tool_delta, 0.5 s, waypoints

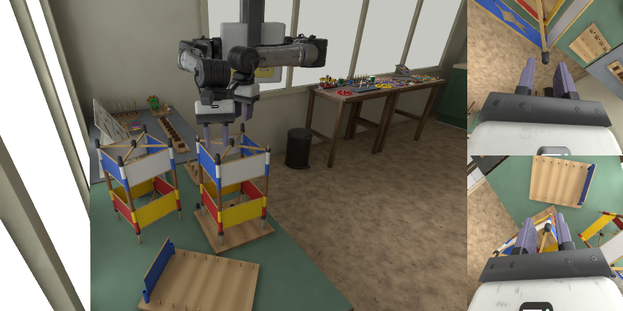R -45 291 592, 5 88 -47, -99 0 -11, 32. L 27 298 816, -1 100 0, -81 0 59, 32. Camera 676, 0 48 87, 100 1 0

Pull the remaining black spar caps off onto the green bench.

R482500533 L499500537501499500500
